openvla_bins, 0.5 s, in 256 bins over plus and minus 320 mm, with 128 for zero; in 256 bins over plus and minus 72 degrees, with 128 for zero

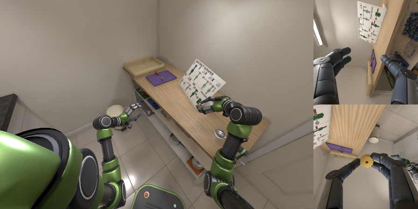R 261 4 622, -53 5 84, -57 72 -40, 21, tips 0 -19 145, 12 20 147, -12 19 146. L -119 39 708, 75 -48 45, 1 69 72, 70, tips 0 44 145, 12 -42 147, -12 -42 147. Base. Head 16 46. Camera 1550, 0 -69 -72

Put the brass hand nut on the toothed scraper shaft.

129 128 128 128 128 128 13 128 128 128 128 128 128 128 128 128 128 128 128 128 128 128 142 128 128 128 128 128 128 128 128 128 104 72 115 128 128
